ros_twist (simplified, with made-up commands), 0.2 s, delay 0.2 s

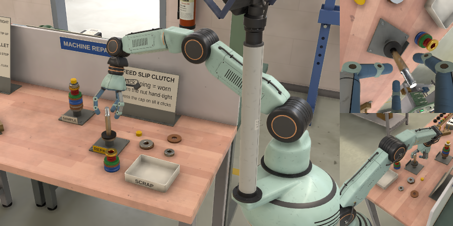R 529 381 142, -23 32 -92, -56 73 39, 55, tips 0 -16 132, 39 22 147, -39 22 147. Base. Camera -838 962 1000, 73 -46 -50, -52 -85 1

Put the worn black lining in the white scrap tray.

twist: {linear: {x: 0.001, y: 0.000, z: -0.139}, angular: {x: 0.00, y: 0.00, z: 0.00}}
gripper: {position: 0.055}
thumb: {thumb_x: 0.000, thumb_y: 0.000, thumb_z: 0.000}
index: {index_x: 0.000, index_y: 0.000, index_z: 0.000}
middle: {middle_x: 0.000, middle_y: 0.000, middle_z: 0.000}
cmd_vel: {linear: {x: 0.000, y: 0.000}, angular: {z: 0.00}}
